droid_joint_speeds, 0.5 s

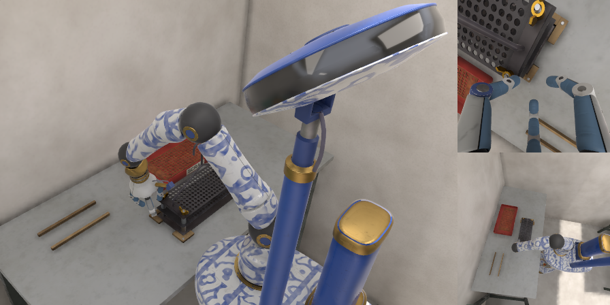R joints -24 31 -14 109 -10 45 -70, 487 37 97, -1 -25 -97, 2 97 -25, 49, tips 0 -34 147, 28 16 146, -27 16 147. Torso joints 527. Base. Camera -316 699 1130, 48 -63 -61, -76 -64 7

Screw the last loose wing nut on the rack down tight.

[0.23, -0.06, 0.04, 0.07, 0.05, -0.08, -0.22, 0.67, 0.000, 0.004, 0.000, 0.000, 0.000, 0.000, 0.000, 0.000, 0.000, 0.000, 0.000, 0.000, 0.000]
